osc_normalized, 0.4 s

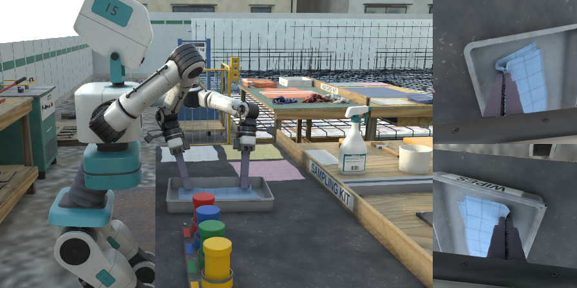R 295 -148 30, 23 -31 -92, 9 95 -30, 2. L 488 -163 31, -11 -29 -95, -8 -95 29, 3. Base. Camera 180 -1650 558, 14 96 -24, 99 -14 0

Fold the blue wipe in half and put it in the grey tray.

[0.000, 0.000, 0.000, 0.000, 0.000, 0.000, 0.69, 0.000, 0.000, 0.000, 0.000, 0.000, 0.000, 0.69, 0.000, 0.000, 0.000]
